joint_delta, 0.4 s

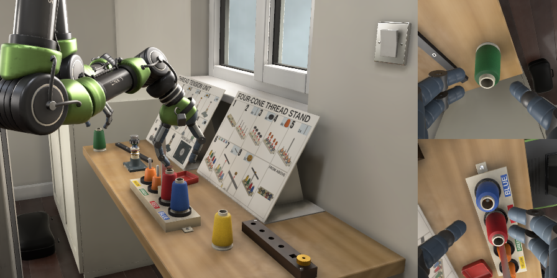R joints -42 -22 122 -30 -73 -131, 331 -67 166, 0 0 -100, -100 10 0, 48, tips 0 -33 145, 12 32 146, -12 32 146. L joints 61 -5 97 -41 -83 -78, 212 608 110, 11 23 -97, -90 43 0, 52, tips 0 35 145, 12 -34 146, -12 -34 146. Torso joints 726. Base. Camera 28 -1095 513, 33 90 -27, 94 -34 1

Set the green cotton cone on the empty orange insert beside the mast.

R500500500501499499501t500501500i500500500m500500500 L503517434495539530491t500495500i500505500m500504500 B500500500
